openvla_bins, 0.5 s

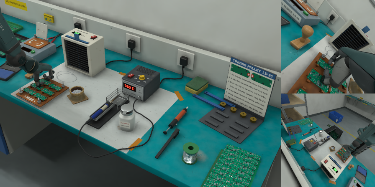R -427 -44 1573, 4 78 62, 59 -52 62, 11, tips 18 28 105, 18 65 107, 7 44 68. Base. Camera 917, 0 -80 -60

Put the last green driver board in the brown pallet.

130 116 116 127 130 129 35 128 128 128 128 129 128 128 128 129 128 128 128
